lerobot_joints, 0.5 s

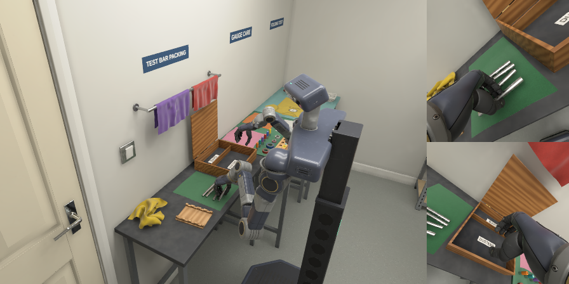R joints 64 59 -58 130 48 -101 37, 424 -240 1024, 11 0 -99, 99 0 11, 39, tips 15 20 124, 21 74 125, 4 74 125, -13 74 122, -27 76 110. L joints -2 17 -48 104 -16 -91 48, 418 -14 818, 0 0 -100, -100 1 0, 8, tips 15 -33 124, 21 -57 125, 5 -56 125, -13 -54 122, -27 -53 109. Torso joints 556. Base. Camera -173 1129 1831, 44 -76 -48, -86 -50 1
{"right_j1.pos": 64.2, "right_j2.pos": 59.1, "right_j3.pos": -58.1, "right_j4.pos": 130.4, "right_j5.pos": 47.9, "right_j6.pos": -101.3, "right_j7.pos": 37.4, "right_grip.pos": 40, "right_thumb_x.pos": 14.6, "right_thumb_y.pos": 20.1, "right_thumb_z.pos": 124.2, "right_index_x.pos": 20.9, "right_index_y.pos": 73.7, "right_index_z.pos": 125.4, "right_middle_x.pos": 4.0, "right_middle_y.pos": 74.1, "right_middle_z.pos": 125.1, "right_ring_x.pos": -13.0, "right_ring_y.pos": 74.1, "right_ring_z.pos": 121.8, "right_little_x.pos": -27.2, "right_little_y.pos": 76.2, "right_little_z.pos": 109.5, "left_j1.pos": -2.5, "left_j2.pos": 16.6, "left_j3.pos": -47.9, "left_j4.pos": 103.6, "left_j5.pos": -15.9, "left_j6.pos": -90.5, "left_j7.pos": 47.8, "left_grip.pos": 8, "left_thumb_x.pos": 15.3, "left_thumb_y.pos": -33.4, "left_thumb_z.pos": 124.4, "left_index_x.pos": 20.9, "left_index_y.pos": -57.0, "left_index_z.pos": 125.0, "left_middle_x.pos": 4.7, "left_middle_y.pos": -55.6, "left_middle_z.pos": 125.0, "left_ring_x.pos": -13.0, "left_ring_y.pos": -54.2, "left_ring_z.pos": 121.8, "left_little_x.pos": -27.2, "left_little_y.pos": -53.5, "left_little_z.pos": 109.4, "t1.pos": 555.5, "forward.pos": 0.0, "left.pos": 0.0, "turn_left.pos": 0.0}

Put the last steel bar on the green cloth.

{"right_j1.pos": 64.2, "right_j2.pos": 59.1, "right_j3.pos": -58.1, "right_j4.pos": 130.4, "right_j5.pos": 47.9, "right_j6.pos": -101.3, "right_j7.pos": 37.4, "right_grip.pos": 40, "right_thumb_x.pos": 14.8, "right_thumb_y.pos": 19.9, "right_thumb_z.pos": 124.2, "right_index_x.pos": 20.8, "right_index_y.pos": 73.8, "right_index_z.pos": 125.3, "right_middle_x.pos": 4.0, "right_middle_y.pos": 74.2, "right_middle_z.pos": 125.1, "right_ring_x.pos": -12.9, "right_ring_y.pos": 73.5, "right_ring_z.pos": 121.8, "right_little_x.pos": -27.2, "right_little_y.pos": 76.3, "right_little_z.pos": 109.5, "left_j1.pos": -2.5, "left_j2.pos": 17.8, "left_j3.pos": -47.2, "left_j4.pos": 102.2, "left_j5.pos": -14.8, "left_j6.pos": -89.8, "left_j7.pos": 47.6, "left_grip.pos": 0, "left_thumb_x.pos": 14.1, "left_thumb_y.pos": -48.0, "left_thumb_z.pos": 119.7, "left_index_x.pos": 20.4, "left_index_y.pos": -48.3, "left_index_z.pos": 122.2, "left_middle_x.pos": 4.5, "left_middle_y.pos": -50.6, "left_middle_z.pos": 122.7, "left_ring_x.pos": -12.6, "left_ring_y.pos": -51.9, "left_ring_z.pos": 121.0, "left_little_x.pos": -27.2, "left_little_y.pos": -54.2, "left_little_z.pos": 109.4, "t1.pos": 555.5, "forward.pos": 0.1, "left.pos": 0.0, "turn_left.pos": 0.0}
